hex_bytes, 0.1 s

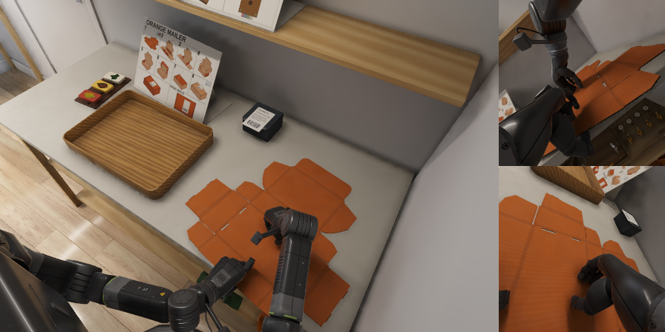R 80 876 429, 3 100 -8, -33 8 94, 35, tips 15 21 124, 21 69 124, 4 72 125, -12 73 122, -28 75 109. L -12 893 305, 29 91 31, -61 42 -67, 30, tips 16 -16 107, 16 -78 108, 6 -44 75, -10 -40 66, -21 -39 60. Base. Camera 894, 1 78 62, 100 -1 0

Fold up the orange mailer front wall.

7FF7FA80080080080083C8008008008008008008008008008008008008008008007B479D7BF7827FD7FCB2B800800800800800800800800800800800800800800800800800800
